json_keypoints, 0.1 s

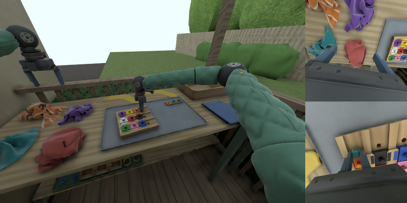R 792 -30 857, 0 0 -100, -97 -23 0, 23. L 738 451 1108, 0 0 -100, 0 -100 0, 110. Camera 145 -12 1315, 84 -14 -53, -16 -99 0
{"right": {"points": [792.0, -29.5, 977.2, 812.7, -24.9, 857.1, 770.4, -35.1, 857.3]}, "left": {"points": [738.5, 451.0, 1227.7, 738.4, 386.0, 1107.7, 738.4, 516.0, 1107.7]}}

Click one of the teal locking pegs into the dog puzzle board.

{"right": {"points": [791.7, -30.1, 963.1, 801.3, -28.2, 843.1, 781.4, -33.0, 843.1]}, "left": {"points": [738.6, 450.9, 1227.5, 738.5, 386.0, 1107.5, 738.5, 516.0, 1107.5]}}
